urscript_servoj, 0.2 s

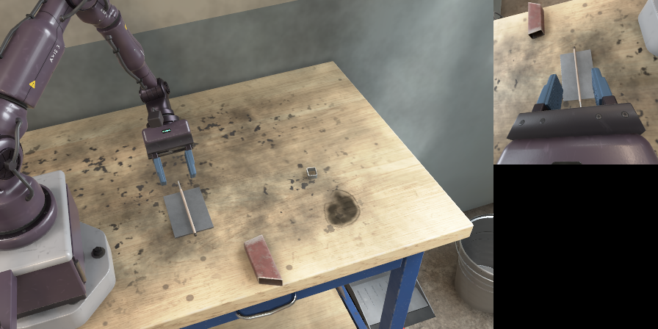R joints -49 56 -6 106 -35 65 -18, 278 118 75, 0 -81 -59, -100 0 0, 50. Camera 217 -669 805, 19 71 -68, 95 -31 -6
servoj([-0.8505, 0.9860, -0.1051, 1.8449, -0.6081, 1.1274, -0.3110])
rq_move(118)

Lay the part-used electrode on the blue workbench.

servoj([-0.8414, 1.0078, -0.1145, 1.8557, -0.6217, 1.0934, -0.2999])
rq_move(138)
